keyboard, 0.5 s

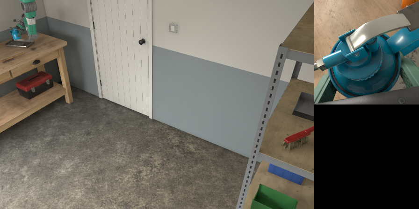R -1555 1233 3090, -48 74 -46, -69 0 72, 79. Base. Camera 1607, 0 57 82, 100 -1 0

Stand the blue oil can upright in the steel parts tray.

> x10 B 14 13 -2.0
